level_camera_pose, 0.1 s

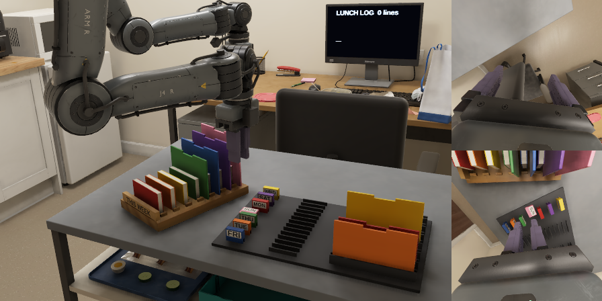R 13 407 1022, -1 100 1, 65 0 76, 20. L 31 362 1563, 0 100 0, -42 0 91, 94. Base. Camera 1410, -1 36 93, 100 4 0
R503602506499600501565500576020 L508591641500600500458500591094 B500500500

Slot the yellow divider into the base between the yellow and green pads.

R515602500500600500561500579020
